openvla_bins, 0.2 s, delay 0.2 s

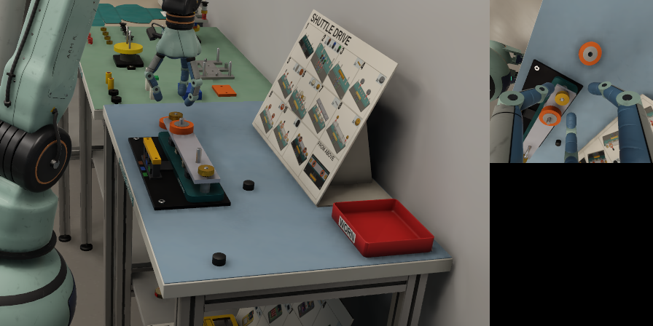R -148 -148 1635, -8 92 39, 96 -4 29, 60, tips 0 -38 147, 33 19 147, -33 19 146. Base. Camera 639, 8 -91 -40

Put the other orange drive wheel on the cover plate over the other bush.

122 138 152 128 128 128 108 128 128 128 128 128 128 128 128 128 128 128 128
